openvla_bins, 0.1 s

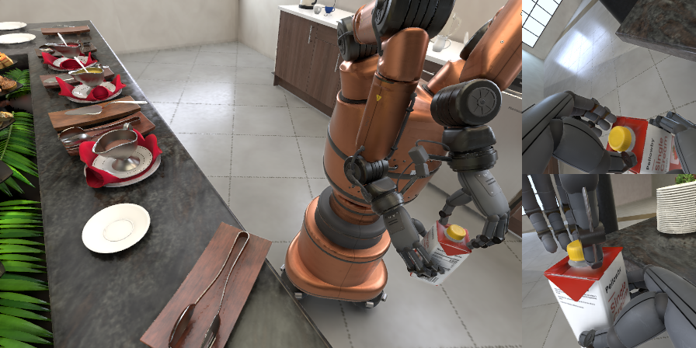R 340 160 536, 77 62 13, -36 60 -71, 51, tips 12 8 105, 18 71 105, 3 71 105, -11 71 102. L 347 99 481, -7 76 65, -49 -59 64, 41, tips 13 -13 105, 17 -66 106, 4 -66 105, -10 -66 102. Camera 564, 6 -76 -65

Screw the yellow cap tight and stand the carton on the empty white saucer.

128 128 128 128 128 128 114 128 128 128 128 128 128 128 128 128 128 128 128 128 127 128 128 128 128 93 128 128 128 128 128 128 128 128 128 128 128 128
